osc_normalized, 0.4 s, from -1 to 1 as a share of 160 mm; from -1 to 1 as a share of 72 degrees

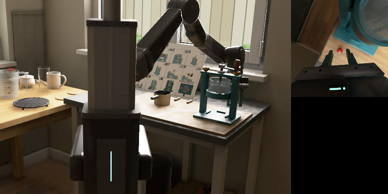R 344 -548 62, -34 5 -94, 14 99 0, 42. Base. Camera -1136 -4 505, 96 -9 -27, -9 -100 3

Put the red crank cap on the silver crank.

[-0.034, 0.006, -0.046, 0.007, -0.003, 0.000, 0.23, 0.000, 0.000, 0.000]
